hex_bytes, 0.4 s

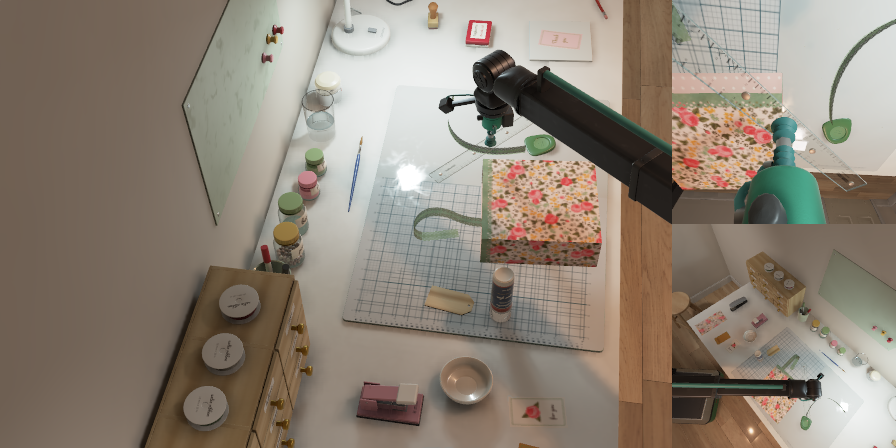R 205 1376 1356, 1 100 0, -12 0 99, 0. Camera 1502, -6 76 64, 100 8 0

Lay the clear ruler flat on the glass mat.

8099038B1808801BACFFF
